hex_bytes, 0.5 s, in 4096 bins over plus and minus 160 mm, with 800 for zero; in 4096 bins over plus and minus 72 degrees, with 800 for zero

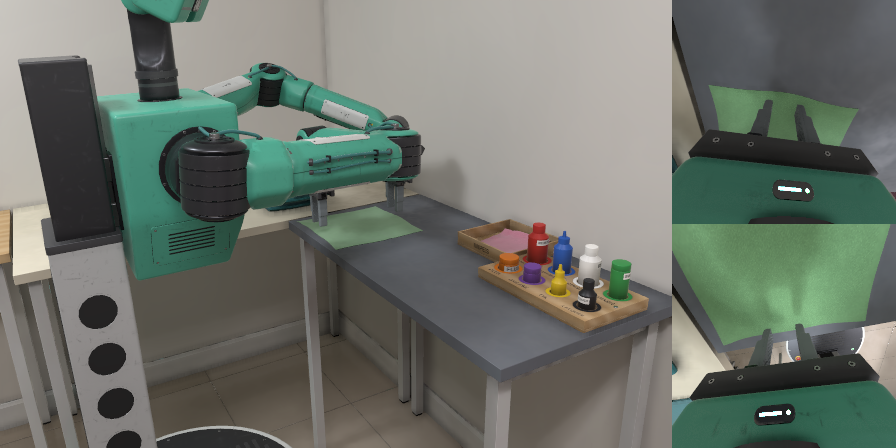R -66 508 1487, 1 100 0, 43 -1 -90, 34. L 140 508 1583, -1 100 1, 43 1 -90, 34. Base. Camera 546, -1 33 94, 100 5 0

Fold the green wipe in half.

7EC804951800800800B0D807803948800800800B14800800800
